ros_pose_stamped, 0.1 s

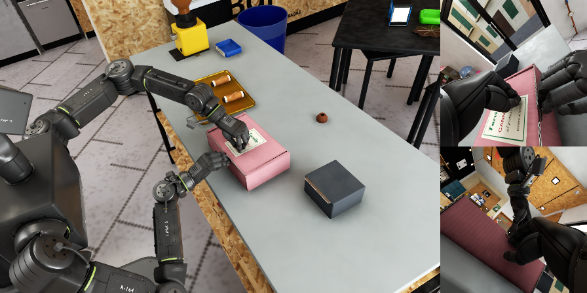R 541 26 54, 86 14 -50, 49 9 87, 16, tips 13 25 105, 18 54 106, 3 53 105, -10 54 102, -23 56 92. L 602 24 84, 12 -17 -98, -55 81 -21, 0, tips 11 -39 103, 17 -43 106, 3 -41 105, -11 -43 102, -23 -44 91. Base. Camera 379 -653 812, 17 69 -70, 92 -36 -13
right_pose: {position: {x: 0.5410, y: 0.0258, z: 0.0542}, orientation: {x: 0.558, y: 0.662, z: 0.381, w: 0.325}}
right_gripper: {position: 0.0163}
right_thumb: {thumb_x: 0.0128, thumb_y: 0.0248, thumb_z: 0.1049}
right_index: {index_x: 0.0179, index_y: 0.0539, index_z: 0.1057}
right_middle: {middle_x: 0.0031, middle_y: 0.0534, middle_z: 0.1054}
right_ring: {ring_x: -0.0104, ring_y: 0.0542, ring_z: 0.1019}
right_little: {little_x: -0.0233, little_y: 0.0557, little_z: 0.0920}
left_pose: {position: {x: 0.6021, y: 0.0243, z: 0.0843}, orientation: {x: -0.294, y: 0.950, z: -0.101, w: 0.032}}
left_gripper: {position: 0.0000}
left_thumb: {thumb_x: 0.0111, thumb_y: -0.0393, thumb_z: 0.1029}
left_index: {index_x: 0.0169, index_y: -0.0433, index_z: 0.1057}
left_middle: {middle_x: 0.0030, middle_y: -0.0411, middle_z: 0.1046}
left_ring: {ring_x: -0.0107, ring_y: -0.0426, ring_z: 0.1019}
left_little: {little_x: -0.0234, little_y: -0.0443, little_z: 0.0913}
base: {forward: 0.0000, left: 0.0000, turn_left: 0.000}

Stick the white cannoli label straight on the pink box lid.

right_pose: {position: {x: 0.5410, y: 0.0257, z: 0.0541}, orientation: {x: 0.559, y: 0.662, z: 0.381, w: 0.325}}
right_gripper: {position: 0.0164}
right_thumb: {thumb_x: 0.0125, thumb_y: 0.0245, thumb_z: 0.1050}
right_index: {index_x: 0.0179, index_y: 0.0540, index_z: 0.1057}
right_middle: {middle_x: 0.0031, middle_y: 0.0532, middle_z: 0.1050}
right_ring: {ring_x: -0.0104, ring_y: 0.0545, ring_z: 0.1020}
right_little: {little_x: -0.0232, little_y: 0.0558, little_z: 0.0920}
left_pose: {position: {x: 0.5996, y: 0.0240, z: 0.0817}, orientation: {x: -0.294, y: 0.950, z: -0.099, w: 0.029}}
left_thumb: {thumb_x: 0.0140, thumb_y: -0.0485, thumb_z: 0.0982}
left_index: {index_x: 0.0169, index_y: -0.0337, index_z: 0.1018}
left_middle: {middle_x: 0.0035, middle_y: -0.0376, middle_z: 0.1031}
left_ring: {ring_x: -0.0107, ring_y: -0.0428, ring_z: 0.1019}
left_little: {little_x: -0.0233, little_y: -0.0442, little_z: 0.0913}
base: {forward: -0.0001, left: 0.0000, turn_left: 0.000}
